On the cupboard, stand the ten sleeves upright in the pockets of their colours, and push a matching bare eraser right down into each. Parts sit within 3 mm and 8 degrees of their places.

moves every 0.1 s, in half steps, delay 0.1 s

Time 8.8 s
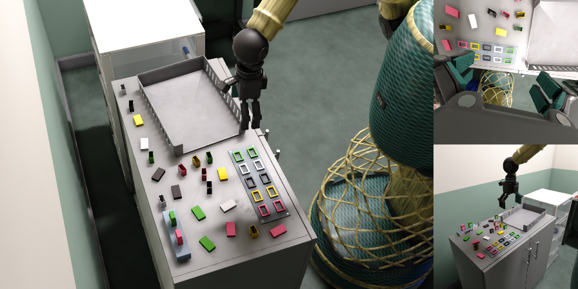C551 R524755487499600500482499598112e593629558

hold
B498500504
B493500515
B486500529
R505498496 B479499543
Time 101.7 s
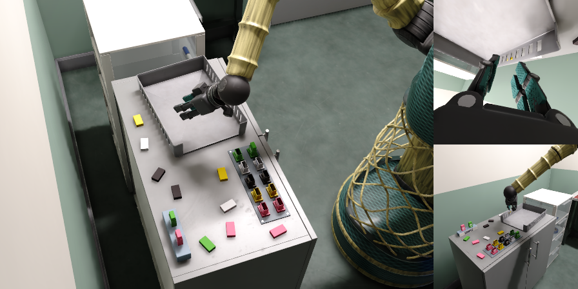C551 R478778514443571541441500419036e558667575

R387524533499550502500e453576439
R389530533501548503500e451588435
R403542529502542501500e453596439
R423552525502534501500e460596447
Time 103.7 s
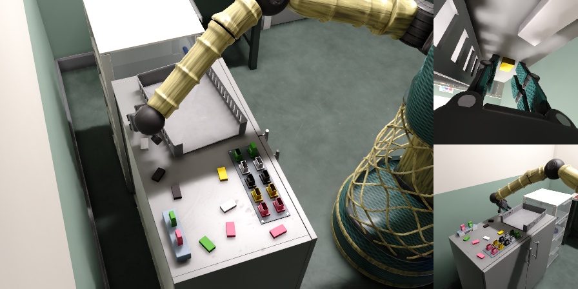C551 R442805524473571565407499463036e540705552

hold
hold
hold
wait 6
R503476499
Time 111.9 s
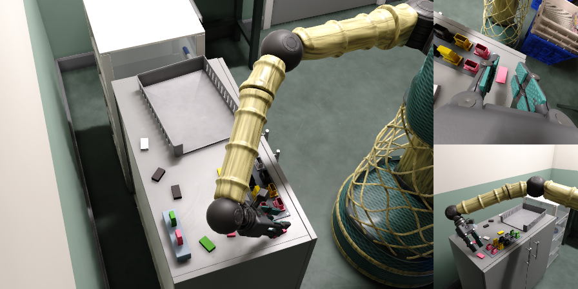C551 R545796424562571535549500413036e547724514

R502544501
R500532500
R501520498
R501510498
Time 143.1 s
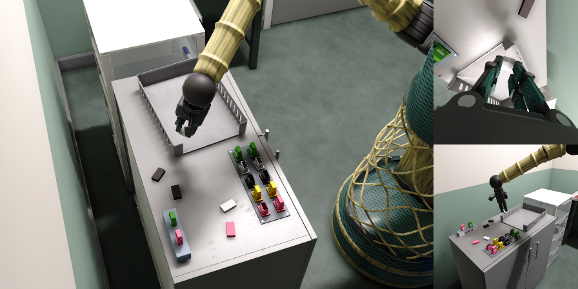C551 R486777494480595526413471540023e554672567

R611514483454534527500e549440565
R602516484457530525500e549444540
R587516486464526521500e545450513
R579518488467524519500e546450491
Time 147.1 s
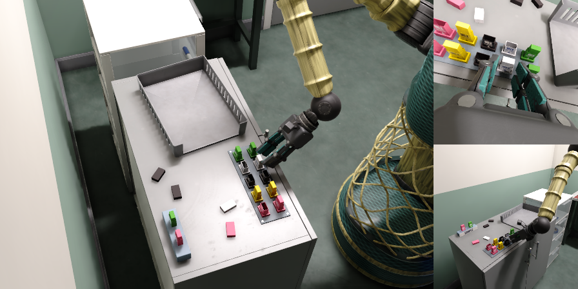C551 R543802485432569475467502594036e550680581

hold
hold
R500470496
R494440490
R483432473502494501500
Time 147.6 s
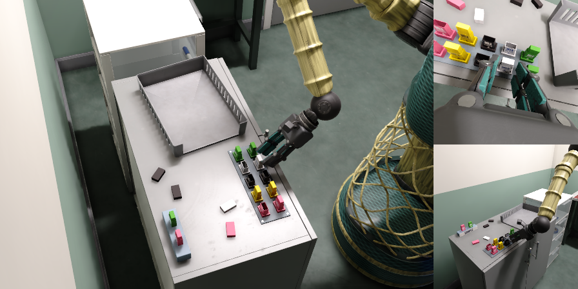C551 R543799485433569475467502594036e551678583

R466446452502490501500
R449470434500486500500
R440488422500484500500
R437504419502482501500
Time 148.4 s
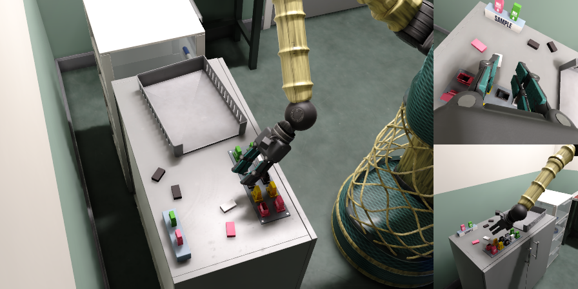C551 R523790457438570464449500586036e552675572

R473522465500492500500
R490512485
R497504496
hold
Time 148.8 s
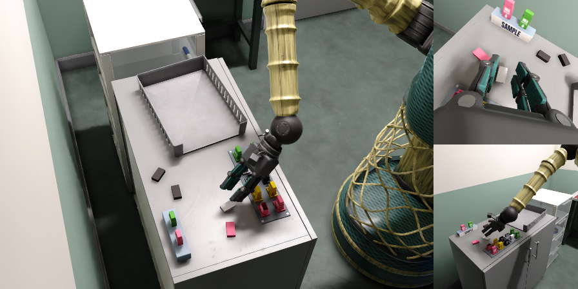C551 R517795449441570460444500583036e550679565

hold
R501524498
R500544500
R498546499
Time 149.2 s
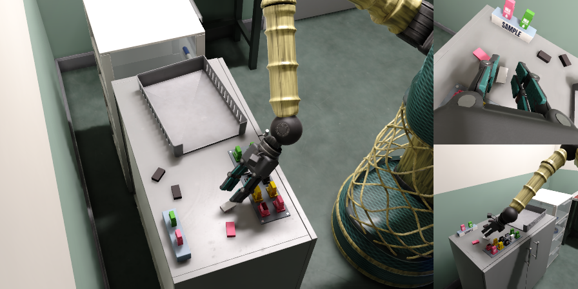C551 R517797449440570460444500583036e549680564

R500532500
R502518501
R502510501
hold
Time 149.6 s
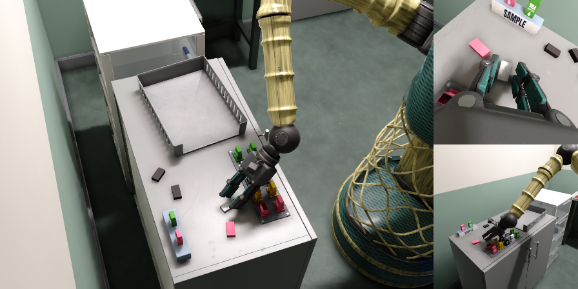C551 R516804449440570460444500583036e547686563

hold
R501500498500500500479
hold
hold
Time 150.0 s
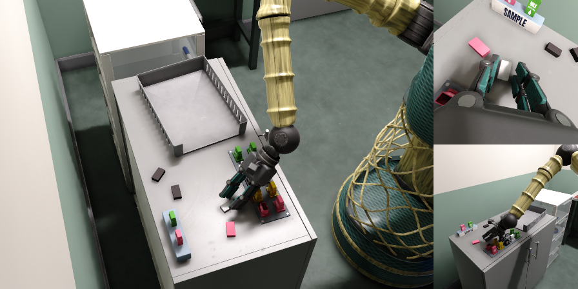C551 R516805449440570460444500583033e546686562

hold
hold
hold
R502476510507502488490
R504452518513504475500
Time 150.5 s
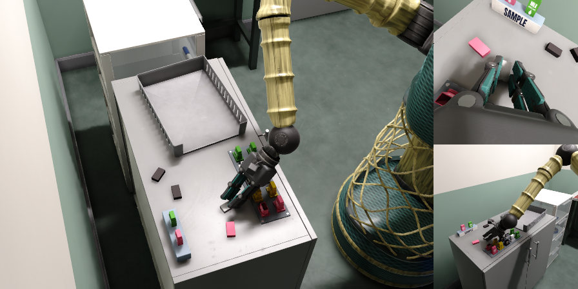C551 R516805449440570460444500583023e546686562

R507442520514506469500e546420502
R507454522515506467500e530450512
R502468522518504467500e513478518
R502474522516504466500
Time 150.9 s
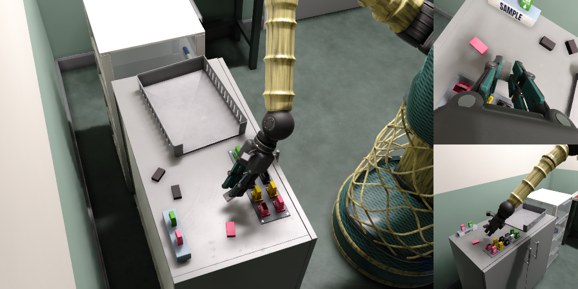C551 R517795453455584470447502585023e554673564

R505474525520506459500
R504476531524506451500e471544532
R503484536527506446500e464558521
R504492539529508443500e465562502
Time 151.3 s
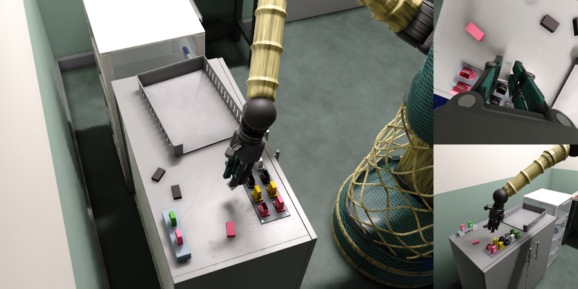C551 R518790459482597485452504588023e551676570

R507496538529508438500e467562485
R508500536529508438500e470562471
R506506540529508441500e471564462
R505512541530508439500e473568458
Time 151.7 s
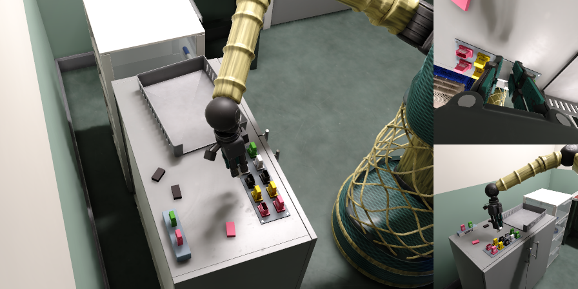C551 R519788467525597506459505591023e544689569

R505512537528506444500e475568457
R506512531524506451500
R507508522518504467500
R503506511509502484500
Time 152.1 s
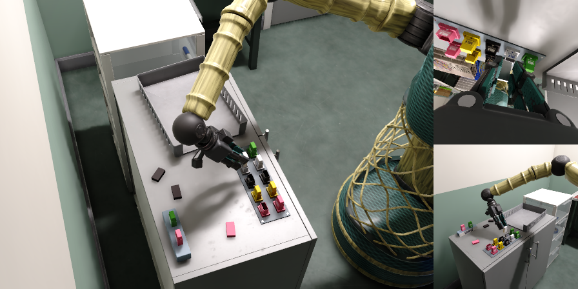C551 R520791475561577521465501594023e540703561

R501504503
hold
hold
R503510499
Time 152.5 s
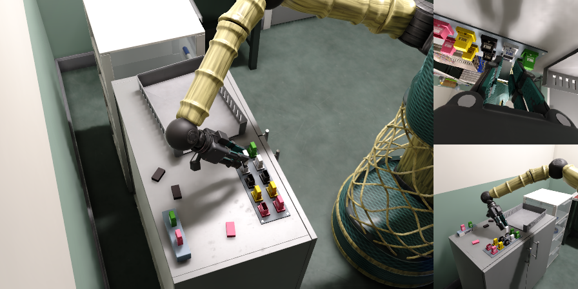C551 R520792477566571524466500594023e539706559

R502516501
R502516501
R500512500
R501512498500498500500
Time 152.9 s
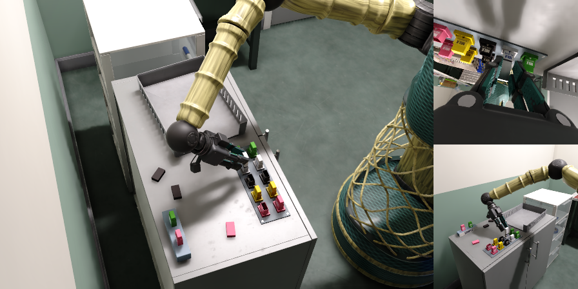C551 R520795477566571524466500594023e538707558

R501512498
R503510499
hold
R500502500
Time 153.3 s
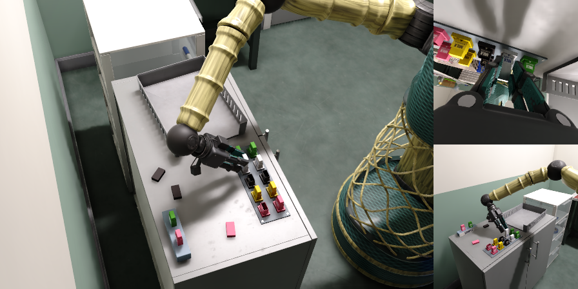C551 R520797477566571525465500594023e538708557

hold
R500504500
R500512500
R500522500499502502500
R500534500
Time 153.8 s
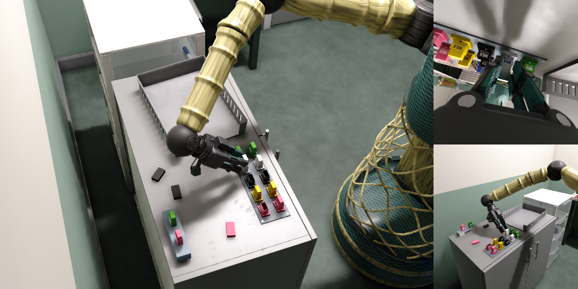C551 R520798477566571524465500594023e538708557

R500540500e493524501
R500530500e494520503
R500518500e497508501
hold
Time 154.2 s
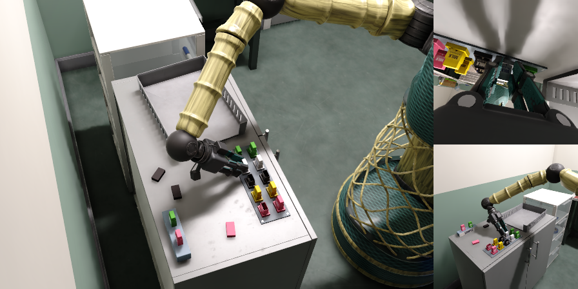C551 R520803477567570524466500594023e537712556

hold
hold
R500506500
R500500500498500504513
R500498500
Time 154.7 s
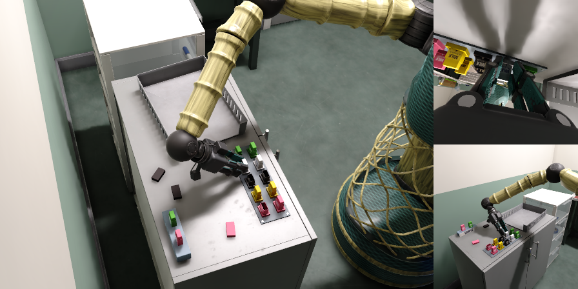C551 R520803477567570524466500594023e537712556

hold
hold
hold
hold
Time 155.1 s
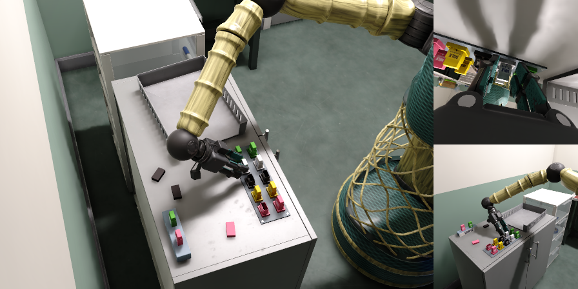C551 R520803477566571524466500594036e537711557

R489472494487490507500
R474446489475480514500
R465442486462472520500
R457458484455466524500e504478548
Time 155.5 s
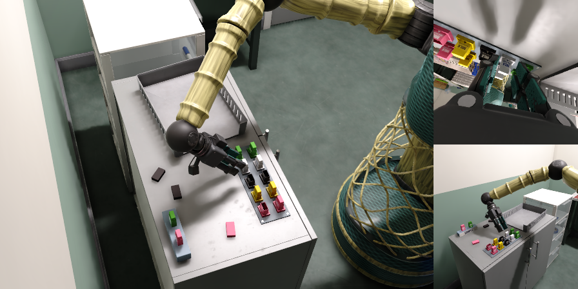C551 R516795475559578520456510589036e538707559

R452472483455464526500e501490553
R451480485454466527500
R454488484452464526500
R451492485452464526500
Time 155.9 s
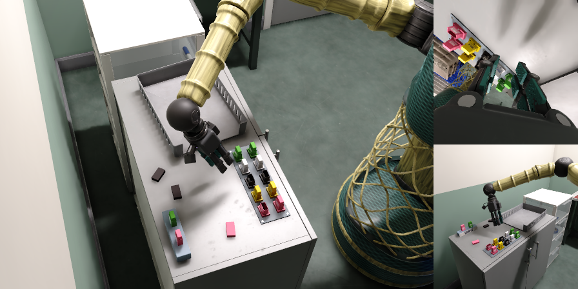C551 R505790472539592503431527567036e538704570

R451500485452466526500
R451506485452466526500
R451508485452464526500e493548564
R451510485452464526500
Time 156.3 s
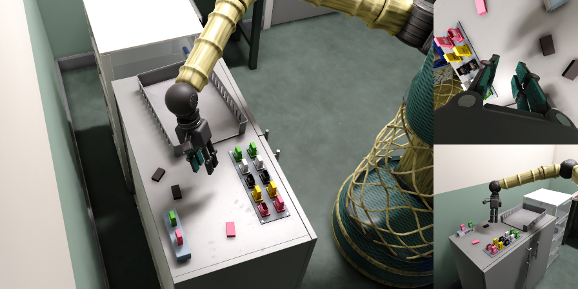C551 R495790468524594478411531534036e538708582

R450516487452466526500
R449516486450466525500
R448516488450466525500
R448516488452466526500
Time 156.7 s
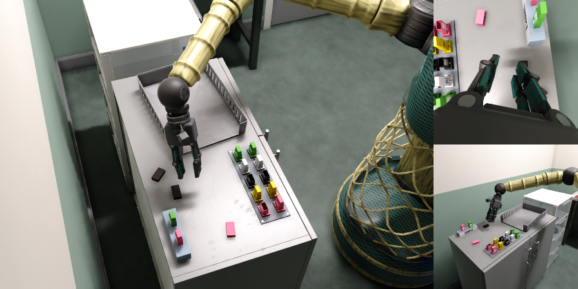C551 R483792465517585450402519499036e536720593

R457514488458470523500
R466512491468478517500
R482508495481488510500
R495502497
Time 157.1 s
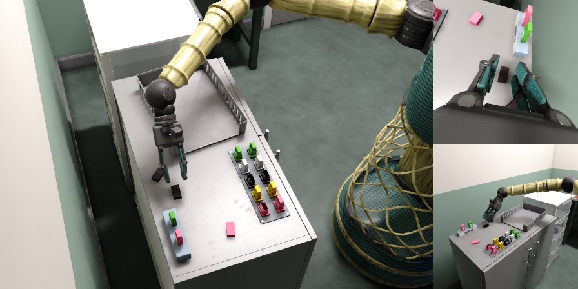C551 R474795462518571432403501476036e535734598

hold
hold
hold
hold
R503522499
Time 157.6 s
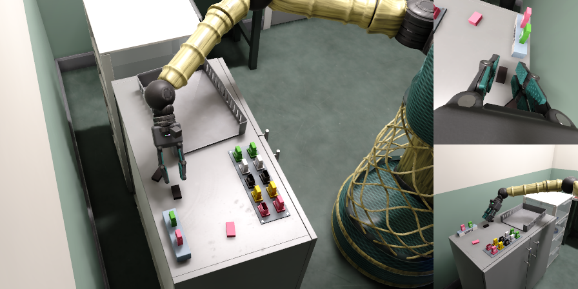C551 R474795462517570431403500475036e535735598

R503542499e498526499
R501546498
R500534500
R503520499
